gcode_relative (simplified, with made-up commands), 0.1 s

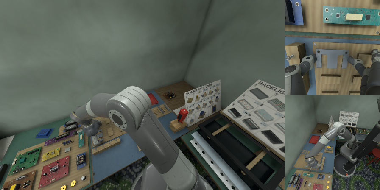R 265 567 23, 2 2 -100, 80 59 3, 89, tips 0 -58 176, 30 114 166, 0 54 178, -30 114 166. Base. Camera 21 173 734, 72 14 -68, 20 -98 0

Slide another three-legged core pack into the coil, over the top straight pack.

G91 G1 X0.0 Y0.0 Z0.0 A0.0 B0.0 C0.0 S74.2
M100 (thumb) 0.0 -1.4 0.0
M100 (index) 0.0 -2.5 0.7
M100 (middle) 0.0 1.9 0.0
M100 (ring) 0.0 -2.5 0.7
